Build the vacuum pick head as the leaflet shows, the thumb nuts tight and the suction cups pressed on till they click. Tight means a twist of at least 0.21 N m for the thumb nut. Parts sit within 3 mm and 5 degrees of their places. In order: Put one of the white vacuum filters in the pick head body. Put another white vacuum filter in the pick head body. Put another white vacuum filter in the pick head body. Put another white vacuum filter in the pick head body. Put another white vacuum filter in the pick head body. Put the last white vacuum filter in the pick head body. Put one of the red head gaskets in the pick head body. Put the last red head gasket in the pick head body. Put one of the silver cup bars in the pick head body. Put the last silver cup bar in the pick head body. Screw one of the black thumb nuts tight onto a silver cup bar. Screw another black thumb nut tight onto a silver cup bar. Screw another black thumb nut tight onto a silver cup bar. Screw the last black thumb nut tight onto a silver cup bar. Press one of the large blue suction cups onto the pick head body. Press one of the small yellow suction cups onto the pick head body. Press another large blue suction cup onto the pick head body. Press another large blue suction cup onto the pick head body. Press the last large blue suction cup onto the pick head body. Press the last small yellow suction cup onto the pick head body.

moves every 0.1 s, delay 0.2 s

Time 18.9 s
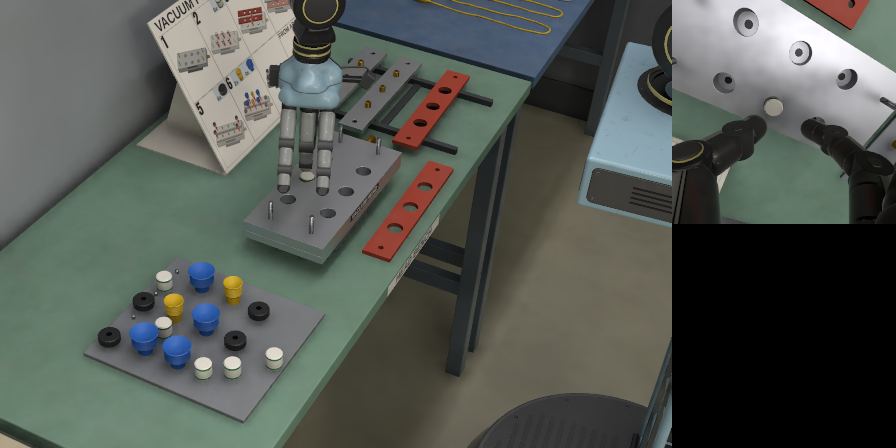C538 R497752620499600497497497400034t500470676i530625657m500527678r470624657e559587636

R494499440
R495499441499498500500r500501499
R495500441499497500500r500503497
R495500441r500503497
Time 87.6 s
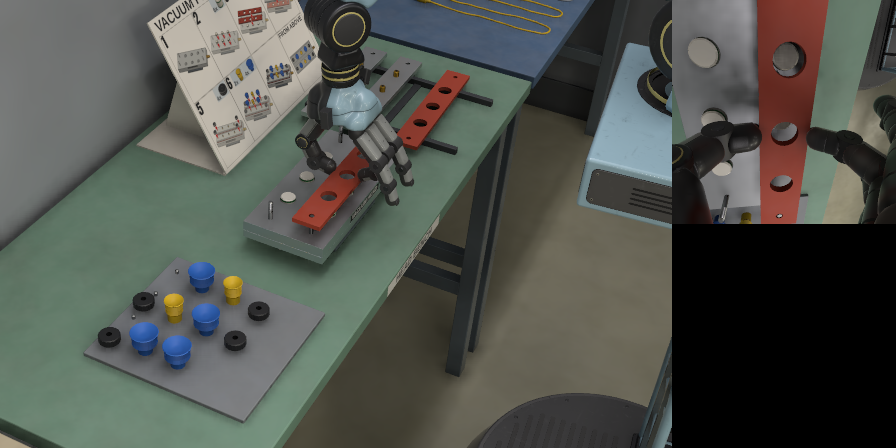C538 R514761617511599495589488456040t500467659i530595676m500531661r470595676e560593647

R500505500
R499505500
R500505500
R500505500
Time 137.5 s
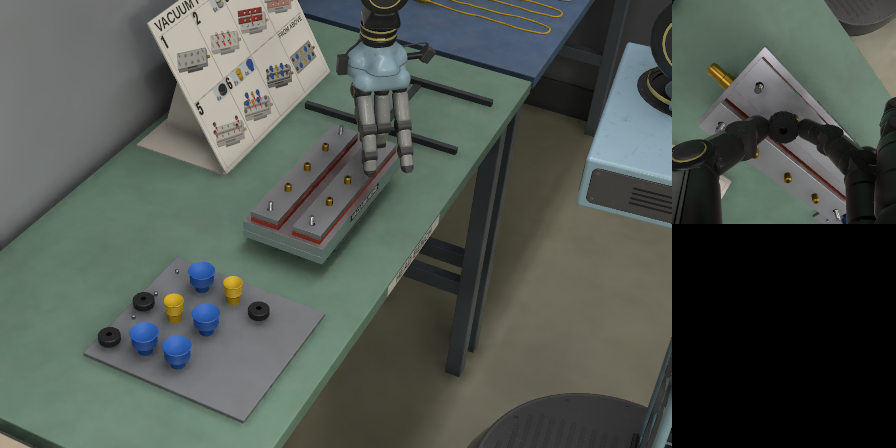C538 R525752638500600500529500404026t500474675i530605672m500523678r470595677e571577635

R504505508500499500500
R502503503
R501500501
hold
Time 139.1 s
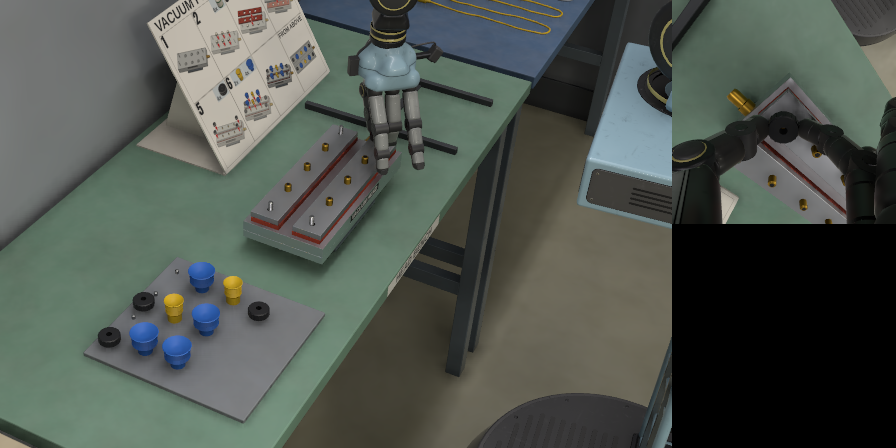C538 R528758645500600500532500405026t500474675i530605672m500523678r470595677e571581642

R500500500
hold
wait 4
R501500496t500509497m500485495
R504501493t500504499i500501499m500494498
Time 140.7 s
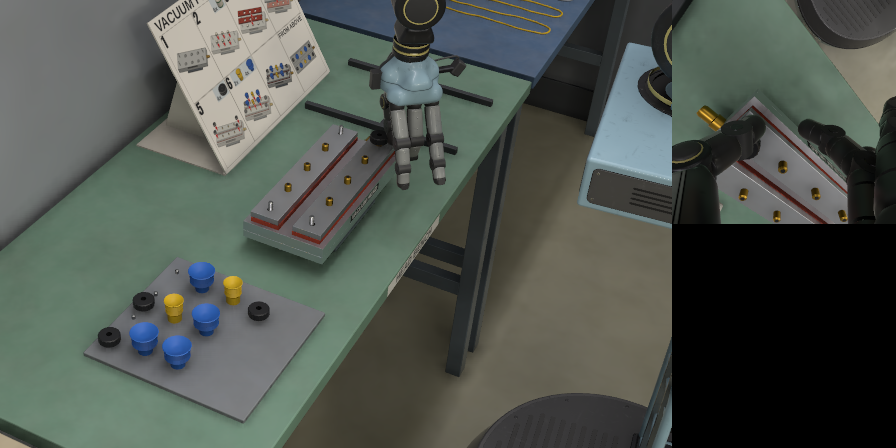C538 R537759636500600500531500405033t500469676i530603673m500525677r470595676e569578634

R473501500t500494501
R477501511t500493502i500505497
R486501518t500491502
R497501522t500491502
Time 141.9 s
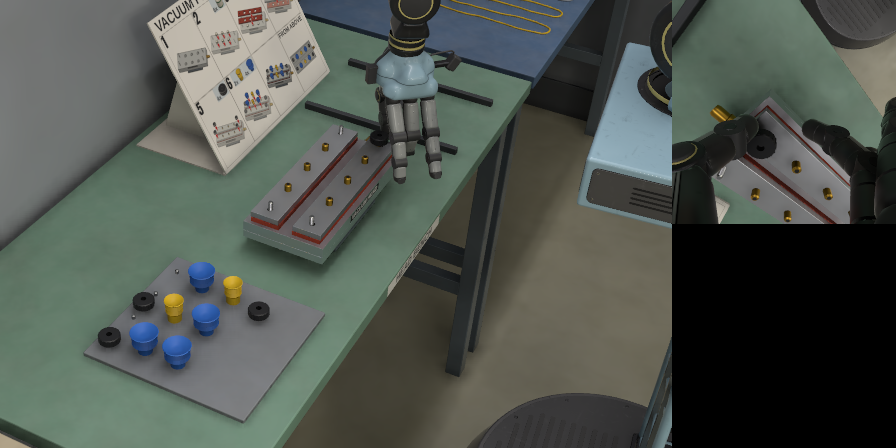C538 R537759640500600500532500405044t500461677i530605672m500529677r470596676e570579637

R481500481t500508498
R471500488t500506499
R470501500t500499501
R476501510t500496502
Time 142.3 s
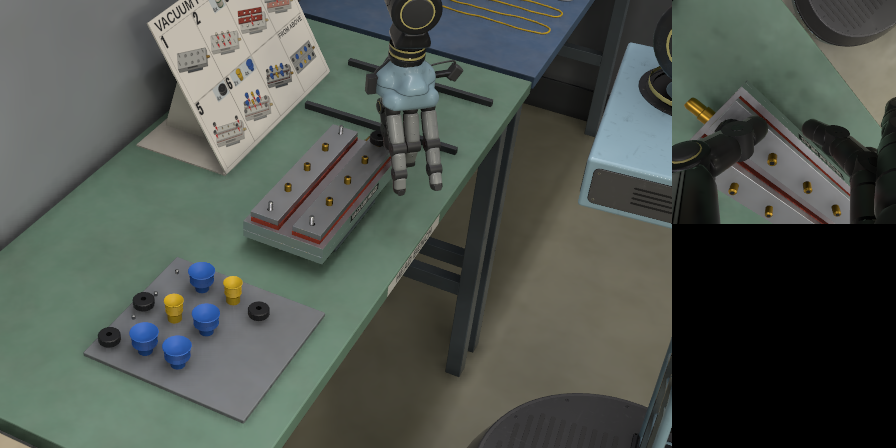C538 R534758632500600500530500405033t500473674i530605672m500529677r470596676e567578632

R486500518t500494502
R496501522t500492502
R507501523t500491502
R518500521t500490502
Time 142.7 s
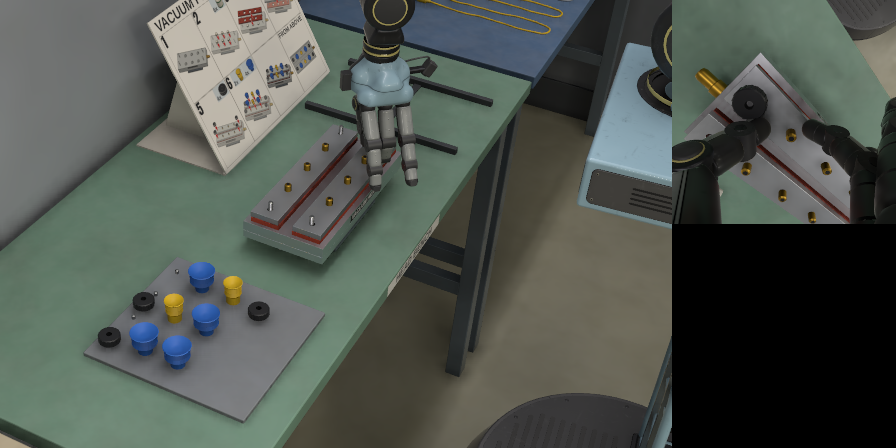C538 R524759637500600500532500405032t500474674i530605672m500529677r470596676e566581637

R527500512
R527501501
R521500491t500502500
R514500483t500503500
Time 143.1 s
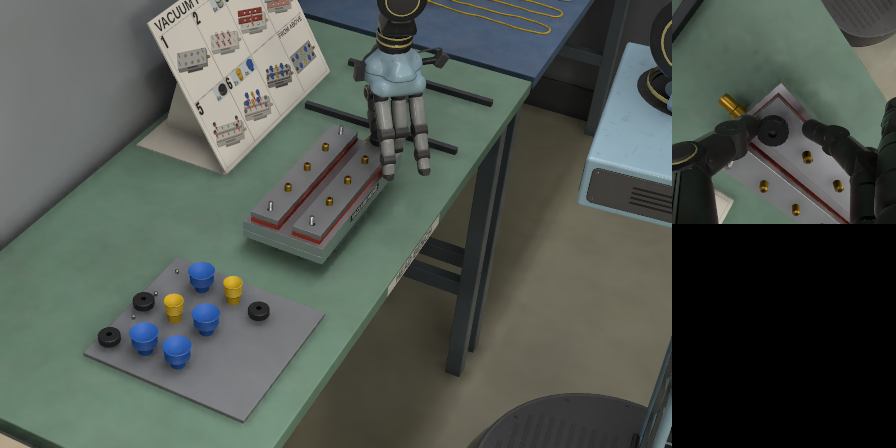C538 R534759643500600500532500405043t500462676i530605672m500529677r470596676e571580640

R504500479t500505499
R493500477t500507499
R481500481t500508499e489502485
R471500488t500507499e489504492
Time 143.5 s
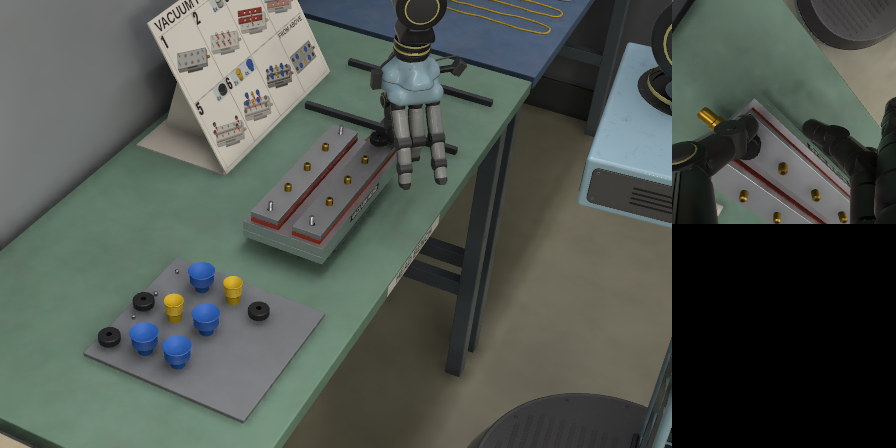C538 R537759636500600500531500405043t500463676i530605672m500529677r470596676e570578635

R469500499
R476501511t500496501
R487500519t500495501
R496500522t500494501
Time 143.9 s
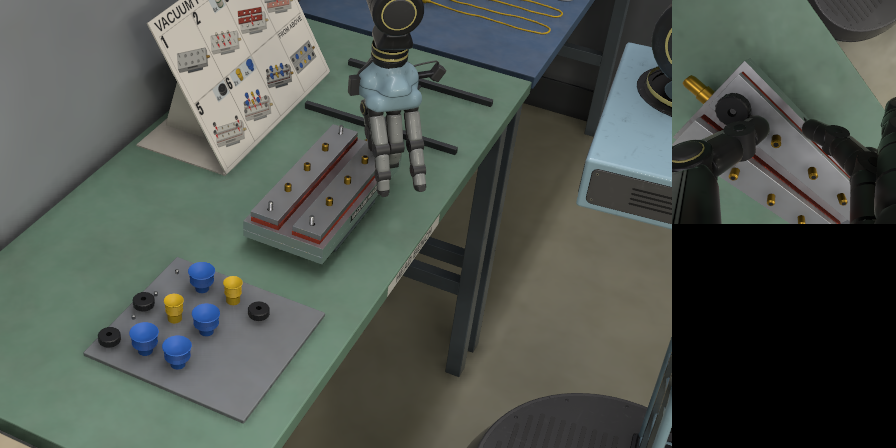C538 R527759633500600500531500405032t500473674i530605672m500529677r470596676e565579631

R507501523t500492501
R518501521
R527500511t500495501
R527500500
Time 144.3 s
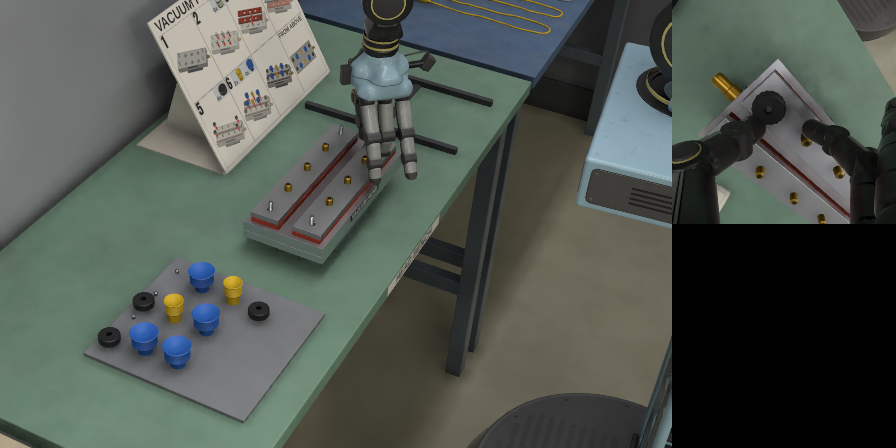C538 R526759641500600500533500405039t500467675i530605672m500529677r470596676e567581638

R521500490t500502500
R514500484t500504500
R504500479t500505499
R493500477t500507499
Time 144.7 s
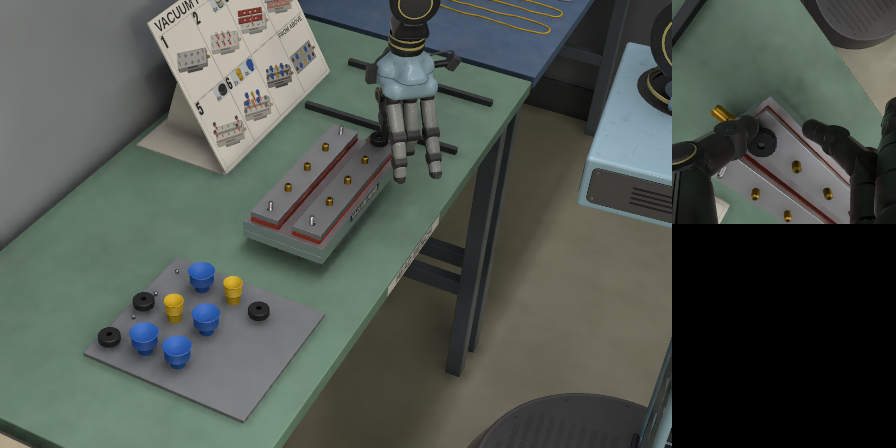C538 R537759640500600500532500405044t500462676i530605672m500529677r470596676e570579636

R481500481t500508499
R471500487t500507499
R470500500
R476501511t500497501
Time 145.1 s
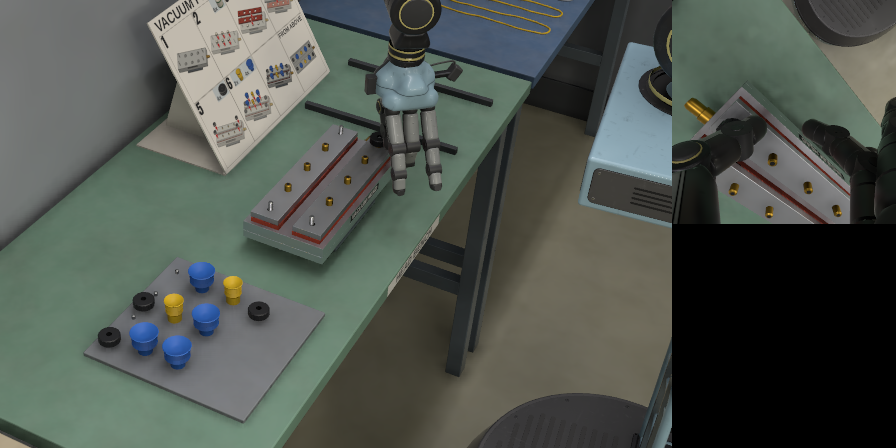C538 R534759632500600500530500405033t500473674i530605672m500529677r470596676e567578631

R483500519t500496501
R489500525t500494501
R503501527t500493501
R516501525t500495501i500503498m500501500r500502499
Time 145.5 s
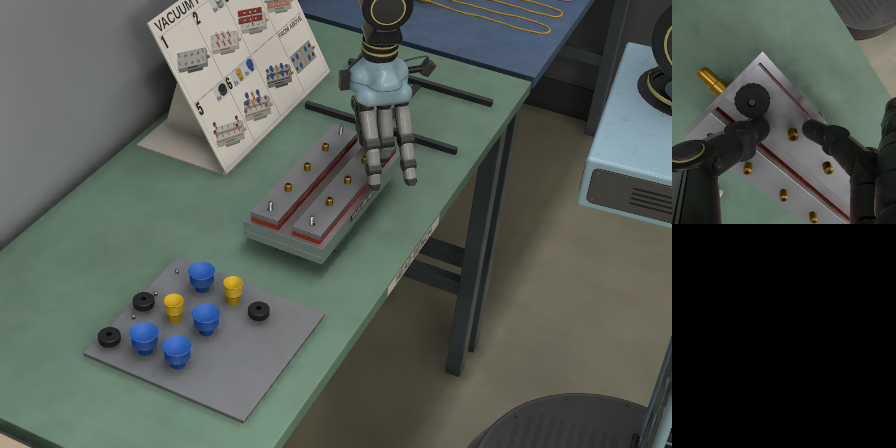C538 R524759637500600500532500405033t500473674i530605672m500529677r470596676e565581635

R514500514t500498501i500508494r500515492
Ri500514490r500519489
R500500500i500512491r500519487
Rm500501501r500512491
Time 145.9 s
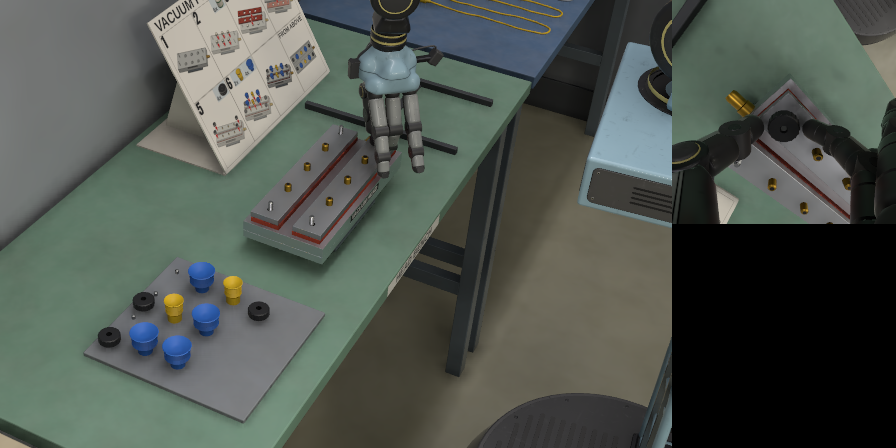C538 R529759645500600500532500405039t500467676i530607671m500529677r470605672e570582642

Ri500507494r500510492
Ri500508493
R499500500500491500500
R500499500500476500500r500501499
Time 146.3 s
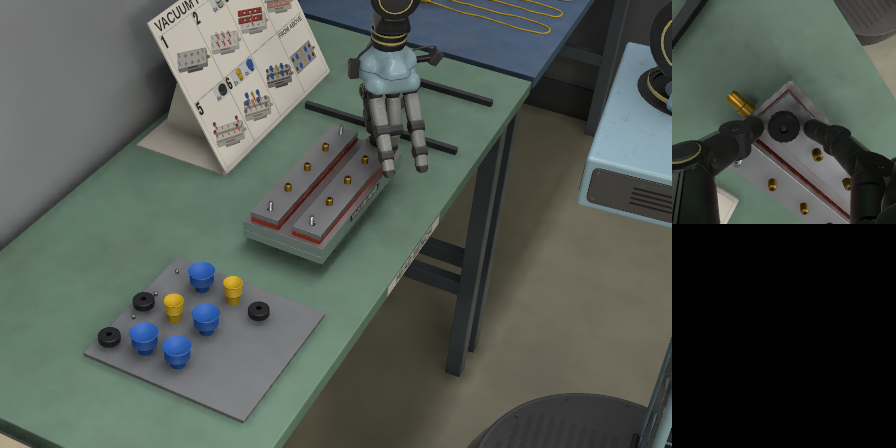C538 R529759645500600500532500405040t500467676i530619662m500531678r470622659e570582642

R500499500500465500500e507502512
R500500500500461500500i500501499
R500501500500461500500
R500501500500462500500
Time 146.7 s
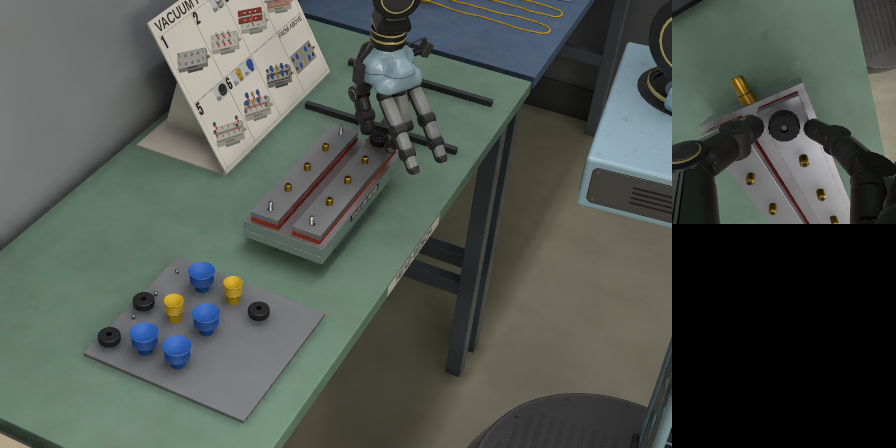C538 R528759645500600500566500425040t500467676i530624657m500531678r470624658e572582645

R500501500499471500500
R500500500499487500500
R500500500500497500500
hold
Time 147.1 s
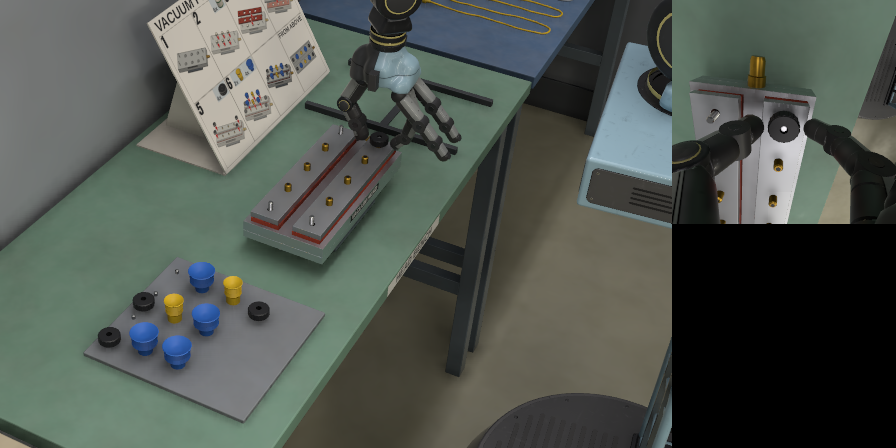C538 R528759646500600500594500465040t500467676i530625657m500531678r470624657e575584653

hold
Rt500504500m500496500
Rt500507500m500492500
Rt500510500m500489500
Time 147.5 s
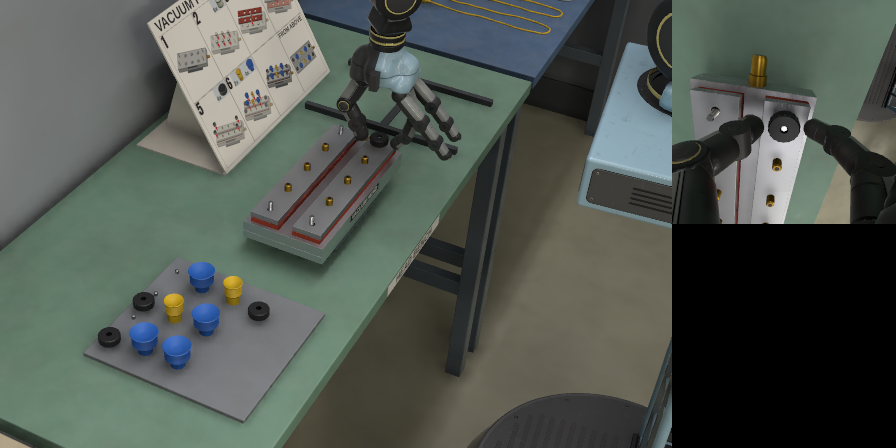C538 R528759646500600500594500466040t500467676i530625657m500531678r470624657e576585653

Rt500511500m500493500
Rt500505498i500498502m500490496r500498501
R500500500t500513494i500494505m500477489r500495504
Rt500521490i500493506m500464482r500493506
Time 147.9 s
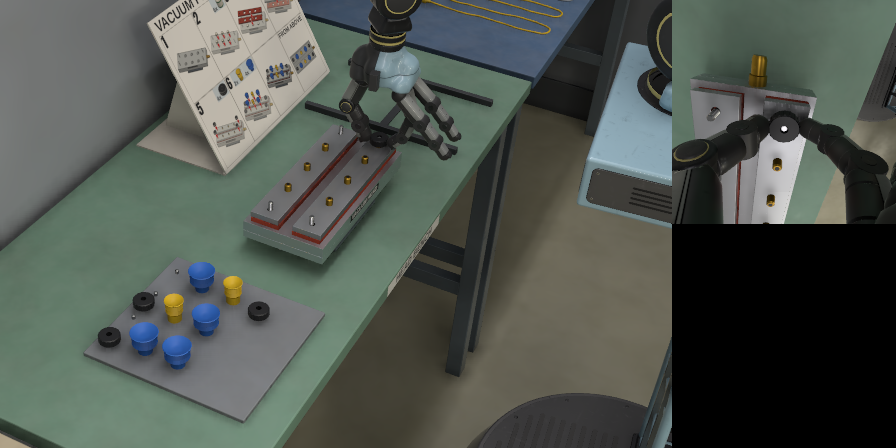C538 R528759646500600500594500465028t500474677i530625657m500525679r470624657e576584653

Rt500522490i500492506r500492506
Rt500523490i500492506m500464483r500492506
Rt500523491i500492506r500492506
Ri500492505r500492505
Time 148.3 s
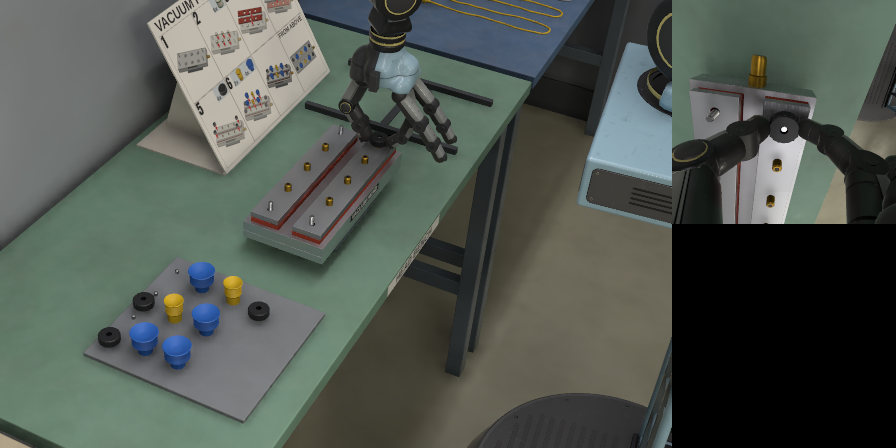C538 R528759646501600500594500465025t500475675i530615664m500523678r470615665e575585653

Ri500492505r500492505
Ri500492505r500492505
Ri500492505r500492505
Ri500492504r500492504
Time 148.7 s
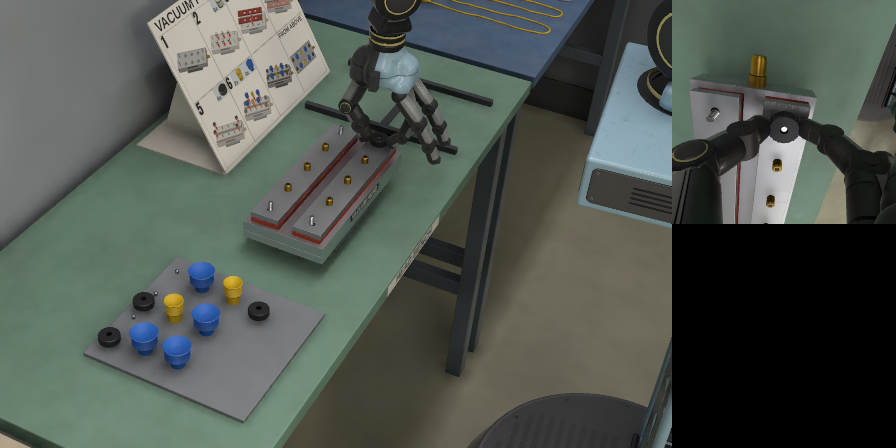C538 R528759646501600500594499465025t500475675i530607670m500523678r470606670e575585653

Ri500493503
hold
R500498500i500496502r500497501
hold
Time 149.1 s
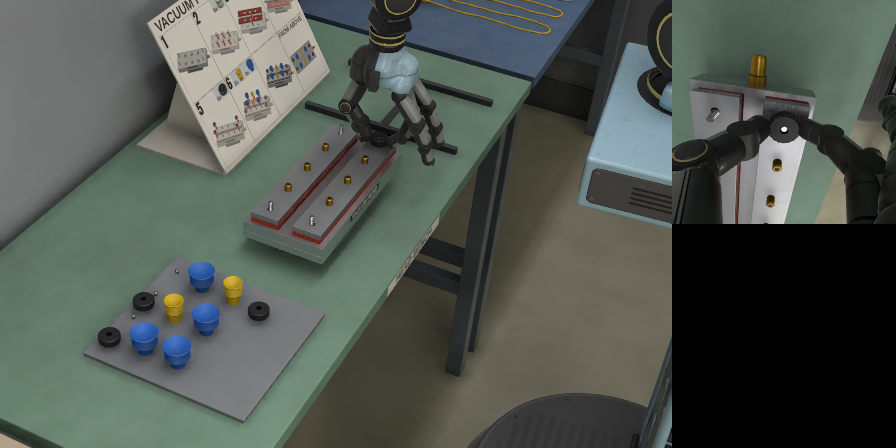C538 R528759646501600500594499465025t500475675i530597675m500523678r470597675e575585653

hold
Ri500514492r500513493
Ri500514493
Ri500514492r500514492
Ri500513491r500513491
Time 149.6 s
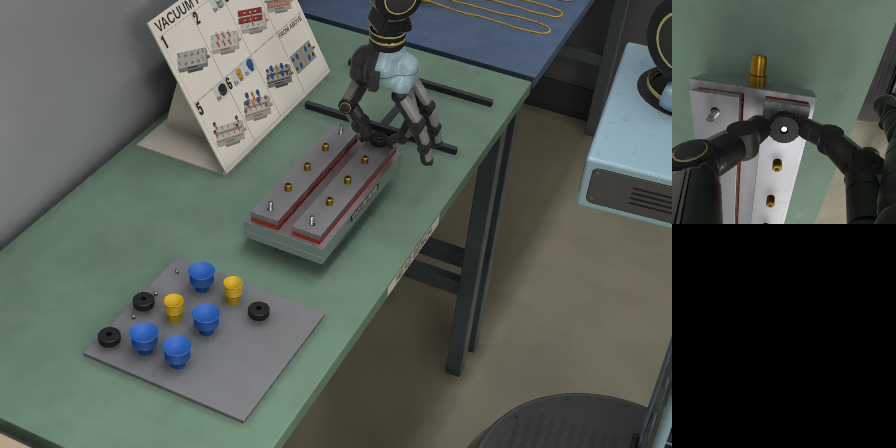C538 R528759646501600500594499465025t500475675i530597675m500523678r470598675e575585653

Ri500513491r500513491
Ri500512491r500511492
Ri500509492r500508494
Ri500506495r500507494
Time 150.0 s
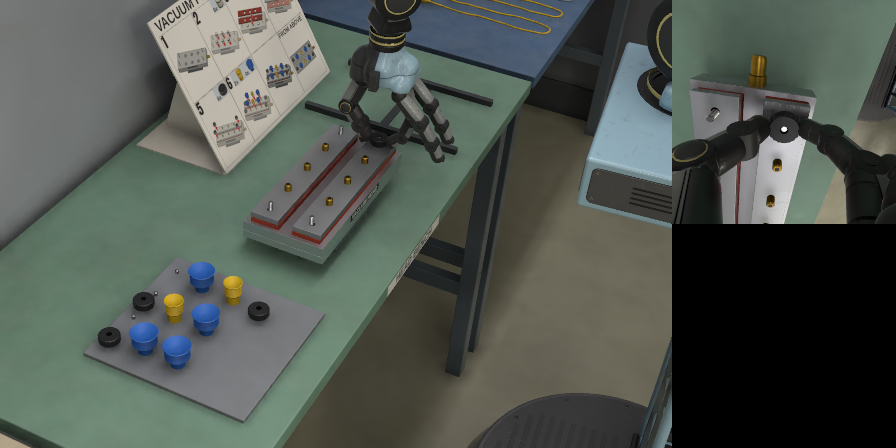C538 R528759646501600500594499465025t500475675i530616664m500523678r470616664e575585653

hold
hold
R500498500500515501500
R500498500500532501500
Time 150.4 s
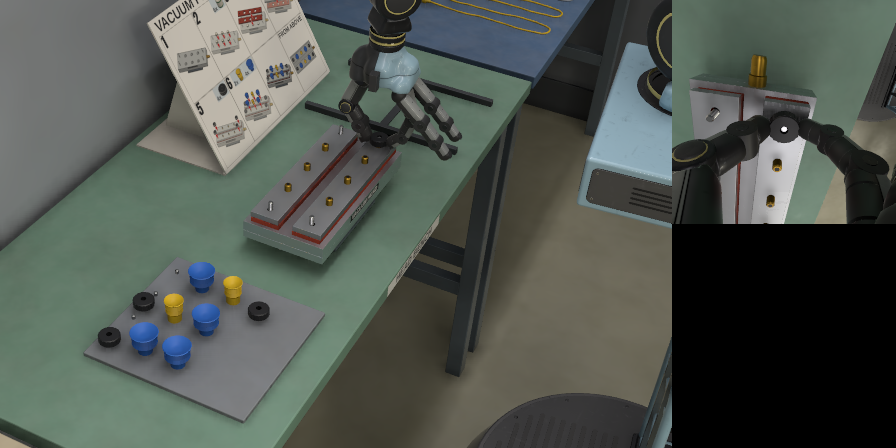C538 R528759646501600500594499465025t500475675i530626655m500523678r470625656e575585653

R500498499500544500500
R499498500500551500500
R499498500501554500500
R499498500501554499500
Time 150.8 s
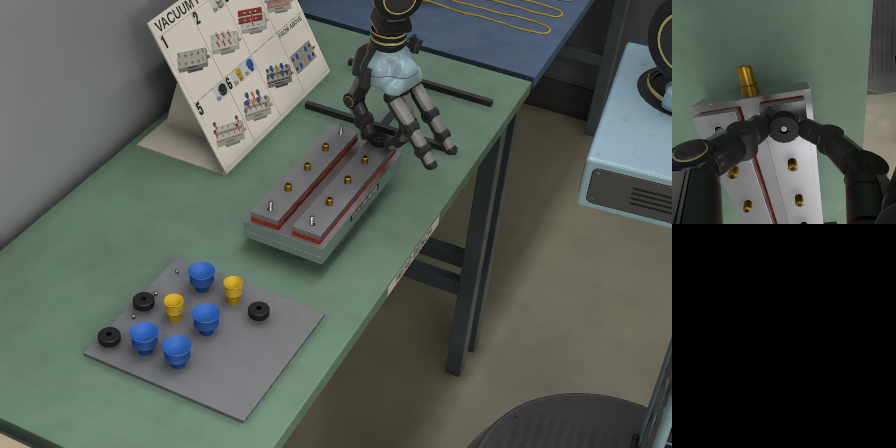C538 R528759646500600500572500430025t500475675i530626656m500523678r470626655e573583648

R499498500500554500500e489495475
R499498500500554500500
R499498500501554500500
R498498500501554500500
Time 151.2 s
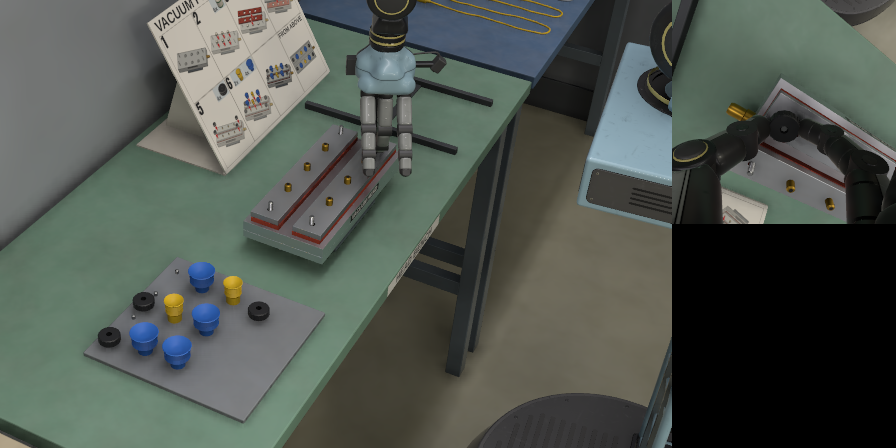C538 R528759645500600500496500400025t500475675i530626656m500523678r470626655e567581638

R498498500500554500500
R498498501500554500500
R499498501500554500500
R498498501501554500500
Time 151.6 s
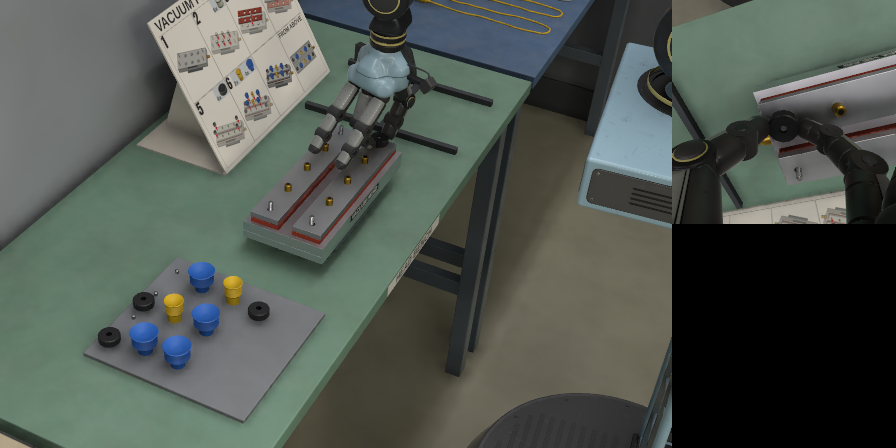C538 R528759645500600500417500445025t500474676i530626656m500523678r470626655e562581628

R498498501501554500500
R498498501500554500500
R499498501500554500500
R499498502500554500500
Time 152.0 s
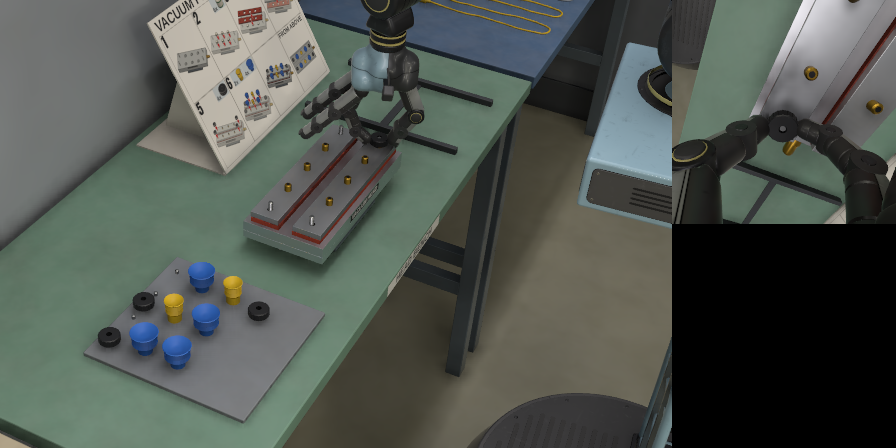C538 R528759645500600500401500515025t500473676i530626656m500522678r470626655e559581621

R499498501500555500500e488504473
R499498502501555500500
R499498502501554500500
R499498501500553500500
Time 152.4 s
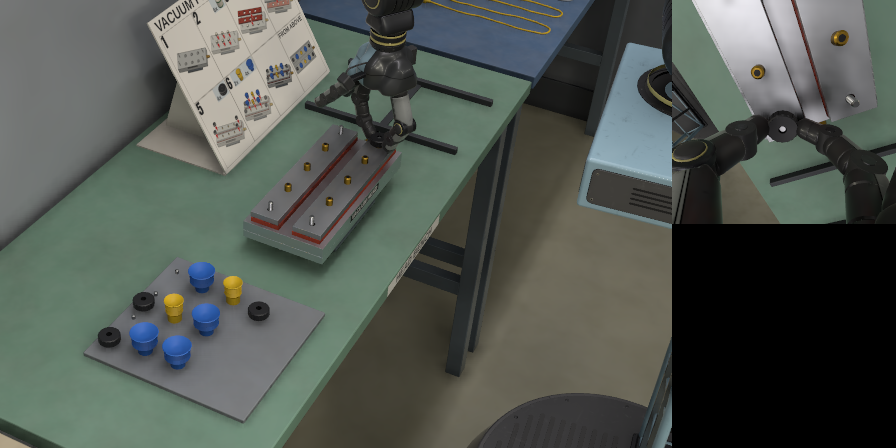C538 R528759645500600499445501584025t500473676i530626656m500522678r470626655e554582612

R499498502500552500500
R499498502501550500500
R499498501501548500500
R499498502500548500500
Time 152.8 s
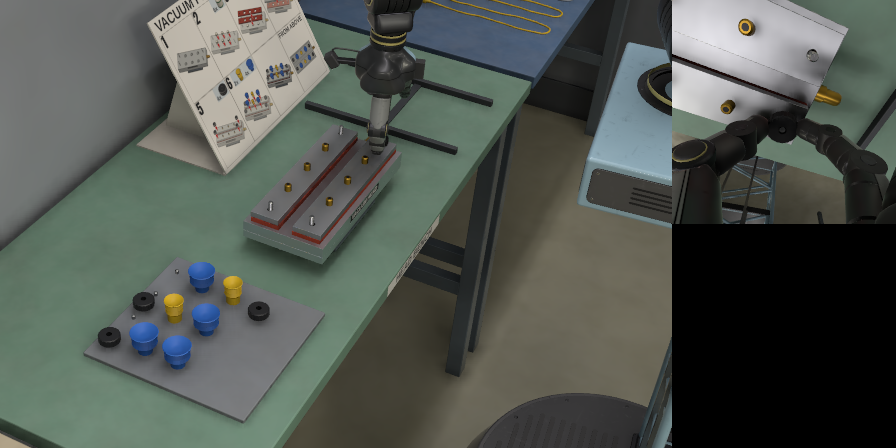C538 R529759645500600499524501597025t500473676i530626656m500522678r470626655e549585601

R499498502500537500500e492509477
R499498501501517500500
R500498500
hold
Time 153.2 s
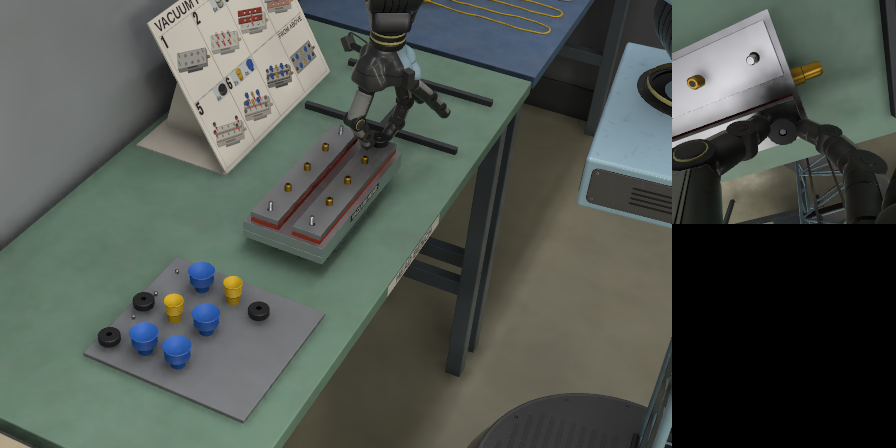C538 R528759646500600500580500560024t500475676i530626656m500522678r470626655e544589591

hold
R500498500500502500500
R500498500499505500500
hold
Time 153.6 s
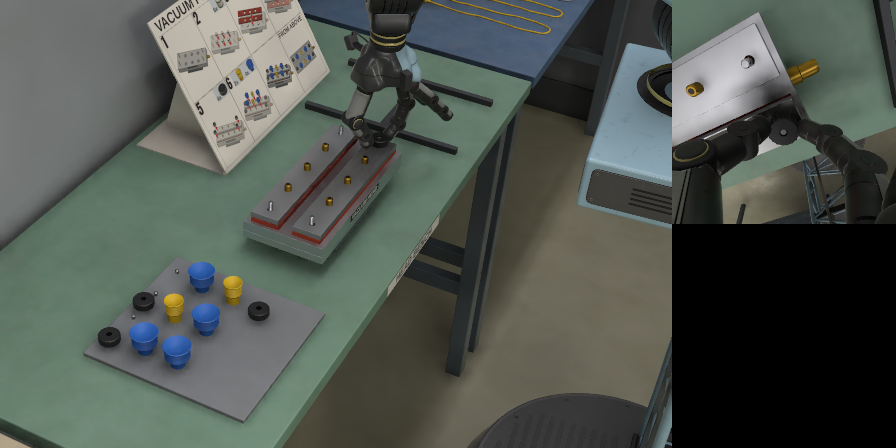C538 R528759646500600501582500558024t500475675i530626656m500522678r470626655e544590589

hold
R500498500500507500500
R500498500500513500500
R500498500500510500500
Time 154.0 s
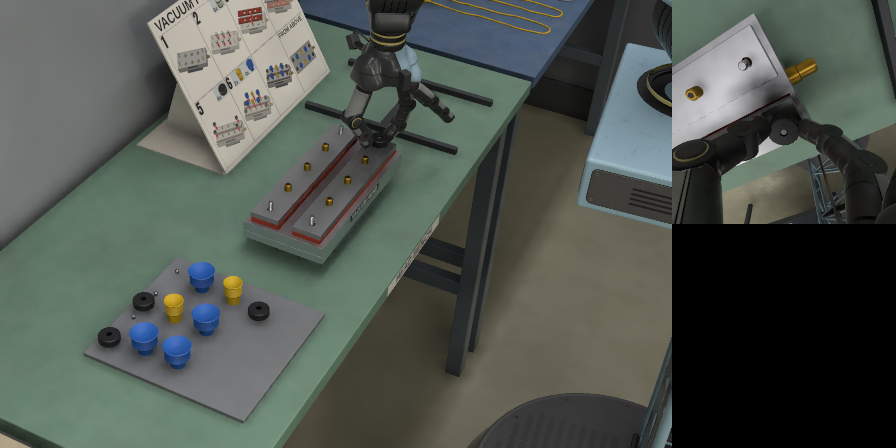C538 R528759646500600500584500554024t500475675i530626656m500522678r470626655e544590589

hold
hold
Rt500517493i500501499m500473488
Rt500506498m500490497
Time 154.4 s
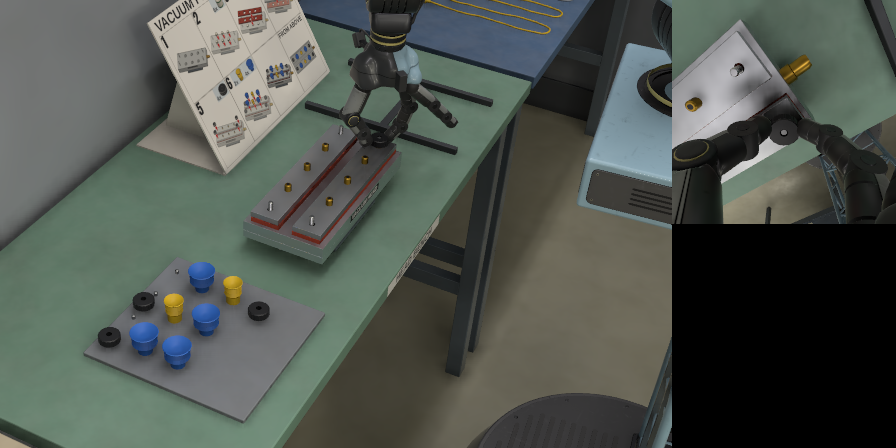C538 R528759646500600500590500543024t500475675i530626656m500523678r470626655e543591588

R500497500t500499500i500500501m500500501
Ri500500501m500500499
Rt500499500m500500499
Rt500499500
Rt500497500m500501500
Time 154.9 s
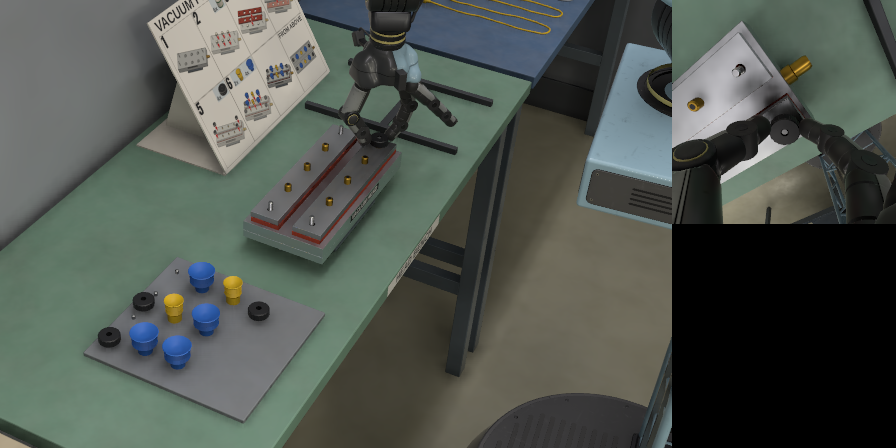C538 R528759646499600500590500543028t500474676i530625657m500525679r470626655e544590587

Rt500493500m500506500r500499501
R501501499m500507499
R502501499t500496500i500501499m500504499
Rm500501500r500499501
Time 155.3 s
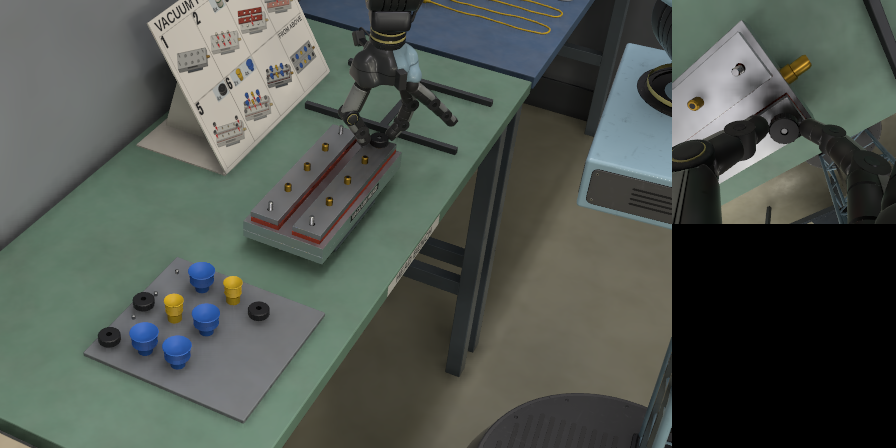C538 R528758646500600500591500543033t500471676i530624658m500527679r470626655e544590587

hold
hold
R500493500
R498486498
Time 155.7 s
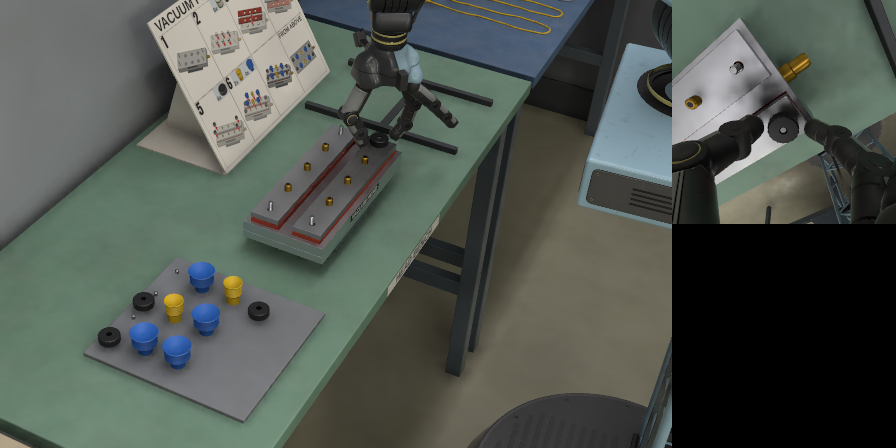C538 R529759646500600500591500543041t500467676i530623658m500531678r470625657e544590588

R490481489500498500500
R481482479500495499500
R471489468500492499500i500502498
R463497461500491500500e500505465
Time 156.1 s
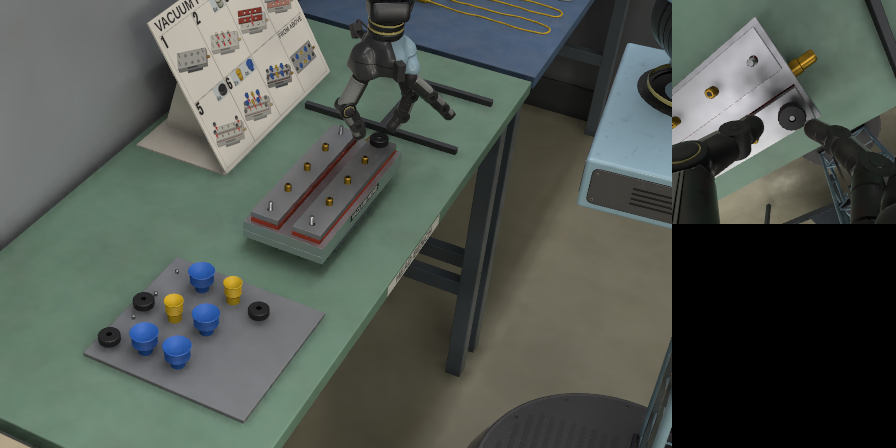C538 R526752643500600500590500545041t500467676i530623658m500531678r470625657e547587583

R461500458500489500500e498508465
R461500457500487500500e499508469
R461500458500486501500e501508473
R461500458499486501500
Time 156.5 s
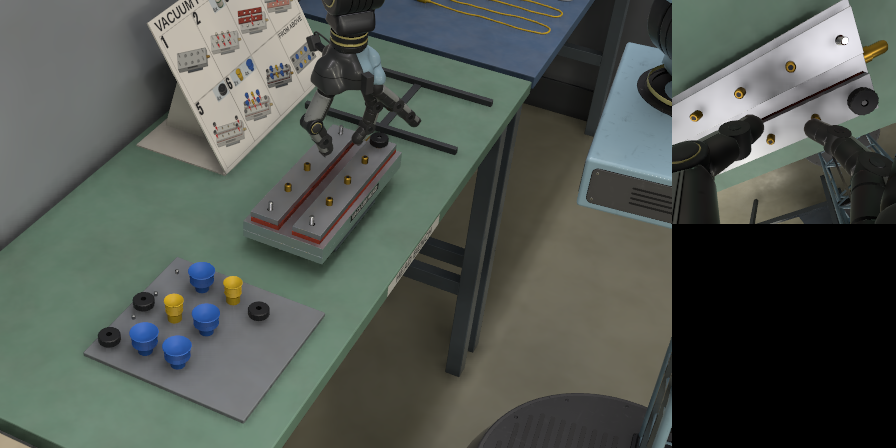C538 R510751626501600500582499558041t500467676i530623659m500531678r470625657e548589568

R460500457499485500500
R461500457500484500500
R461501457500484501500
R461500458499483501500
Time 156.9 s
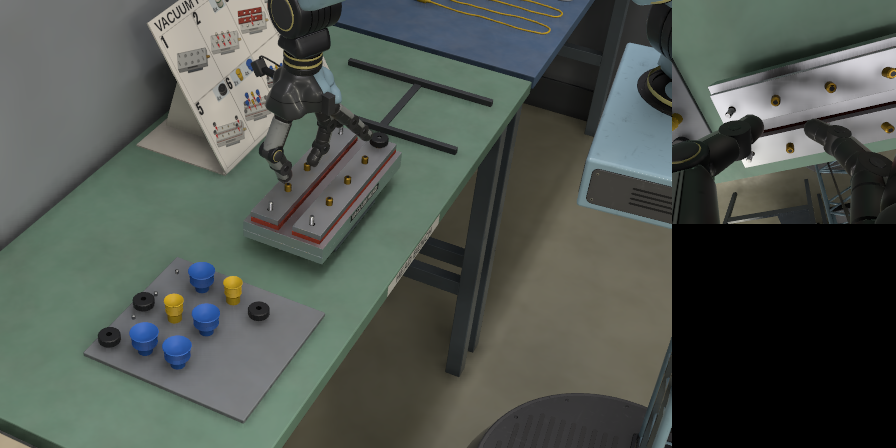C538 R492751607501600500567499575041t500467676i530623659m500531678r470625657e547593557

R461500459499483501500e496514483
R461500457499483501500
R461500457500483501500
R461500458500483500500
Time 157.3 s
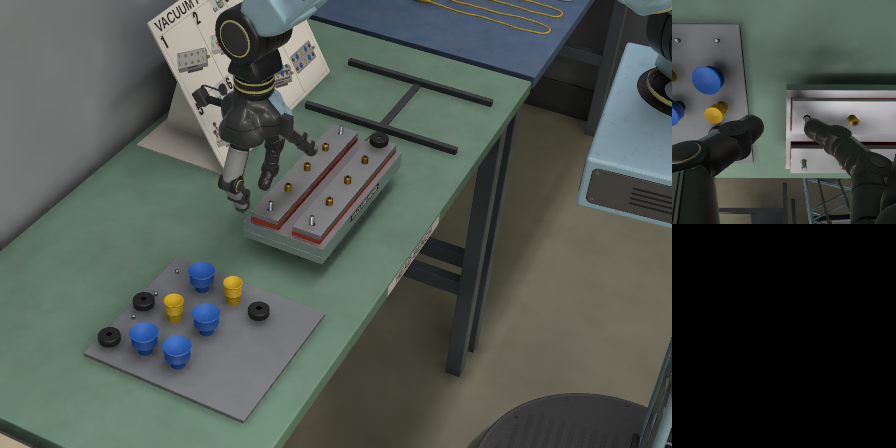C538 R475751588500600500545500589041t500467676i530623659m500531678r470625657e546599548

R462500458499484500500
R461500458499484501500
R461500458499484501500
R461500458499485501500e490525489
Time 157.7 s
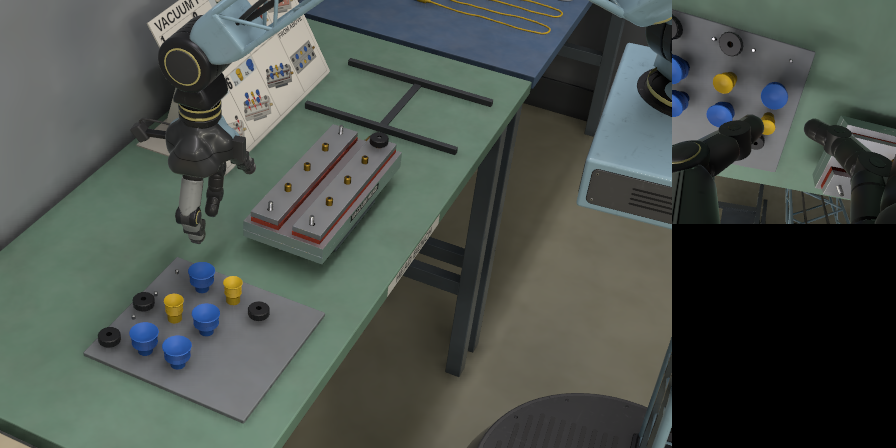C538 R458751570501600500521499598041t500467676i530623659m500531678r470625657e543607542

R461500458499486501500
R462502458500487501500
R464511461500488501500
R468523465499489501500
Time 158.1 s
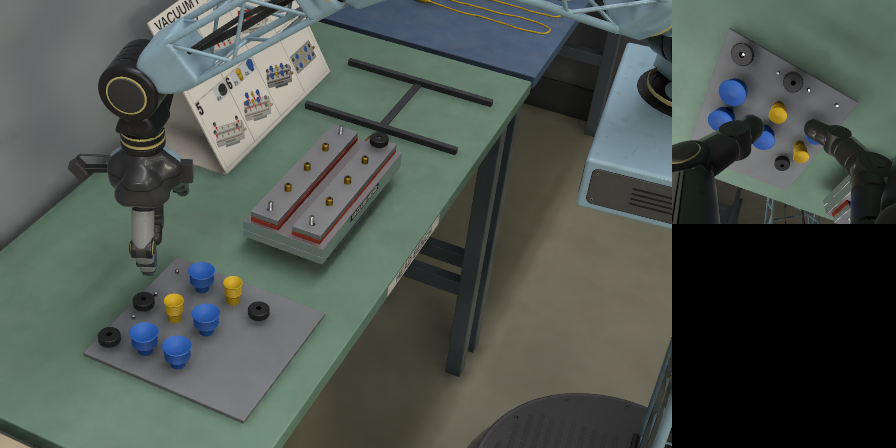C538 R440751551501600501499499600041t500467676i530623659m500531678r470625657e538618537

R478532476499491501500
R488534488499494501500
R495527496499496501500i500503497
R499518500499498501500
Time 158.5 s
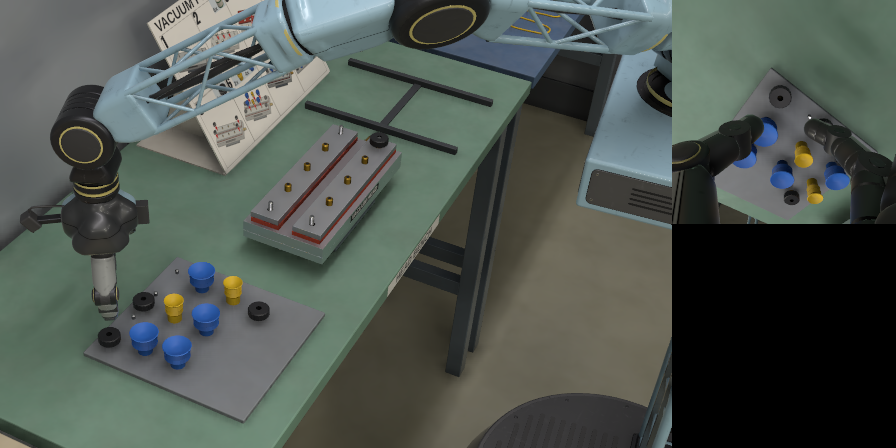C538 R428761538501600501483499599041t500467676i530623659m500531678r470625657e531636536

R500508501
hold
hold
hold
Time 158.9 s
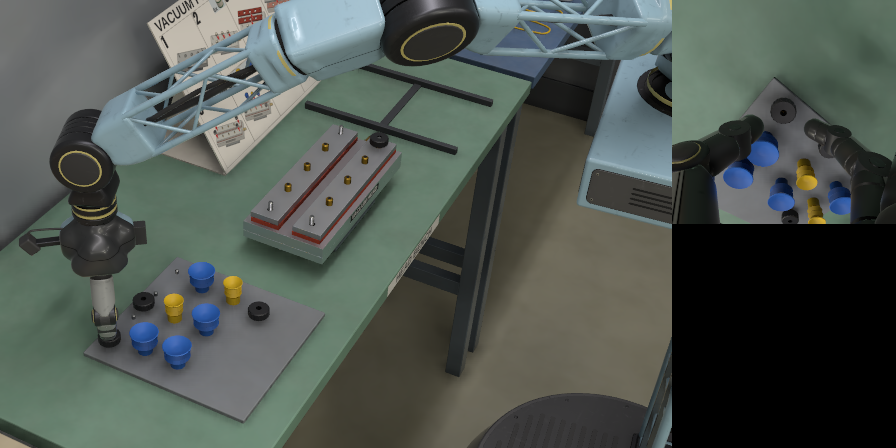C538 R427768537500600500480500598041t500467676i530622659m500531678r470625657e528642537

hold
hold
R500500501
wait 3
R501504500
R501509501
R501514501
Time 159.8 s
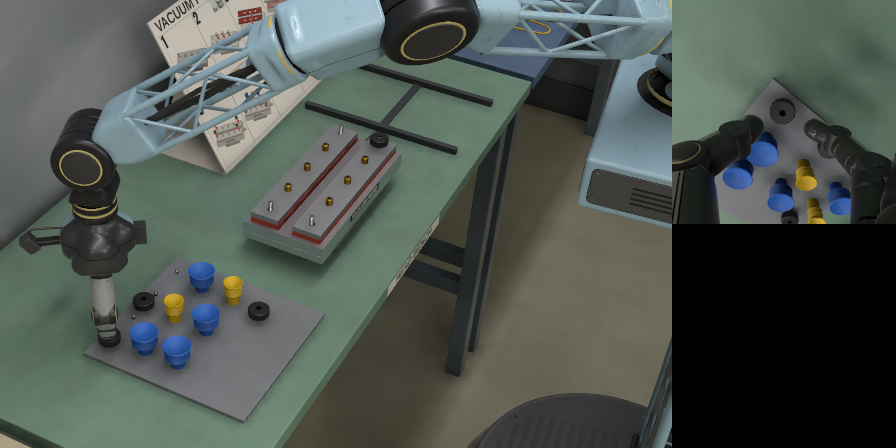C538 R427768538500600500481500598041t500467676i530622659m500531678r470625657e528642537

R501516500
R501516500
R500513500
R500510500
